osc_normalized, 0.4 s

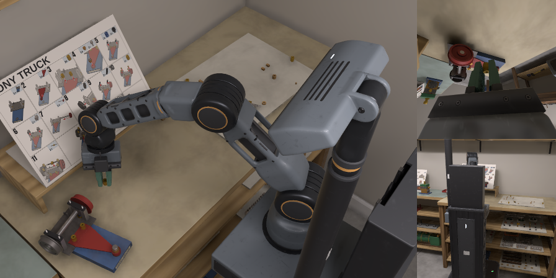R 511 232 131, -16 23 -96, -70 -72 -6, 12. Base. Camera -185 659 1186, 41 -51 -76, -78 -63 0

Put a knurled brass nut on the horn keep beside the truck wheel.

[0.104, 0.700, -0.011, 0.022, 0.111, -0.430, 0.80, 0.000, 0.000, 0.000]
